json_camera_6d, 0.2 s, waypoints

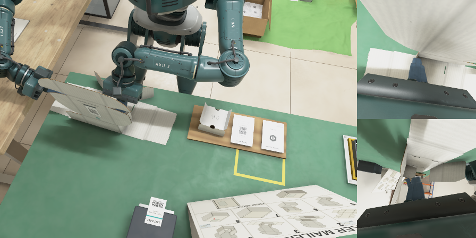R -368 -77 870, 83 42 38, -2 -65 76, 0. L -185 -12 844, -17 81 56, -95 -28 12, 0. Base. Camera 829, 3 -48 -88
{"right": {"position": [-0.368, -0.077, 0.870], "rotation": [-0.562, 0.631, 0.534, -0.016, -0.654, 0.756], "gripper": 0.000}, "left": {"position": [-0.185, -0.012, 0.844], "rotation": [-0.255, 0.516, -0.818, -0.951, -0.285, 0.117], "gripper": 0.000}, "base": [0.000, 0.000, 0.000]}

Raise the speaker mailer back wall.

{"right": {"position": [-0.388, -0.062, 0.857], "rotation": [-0.449, 0.470, 0.760, 0.178, -0.787, 0.591], "gripper": 0.040}, "left": {"position": [-0.185, -0.010, 0.846], "rotation": [-0.256, 0.517, -0.817, -0.951, -0.285, 0.118], "gripper": 0.001}, "base": [0.000, 0.000, 0.000]}
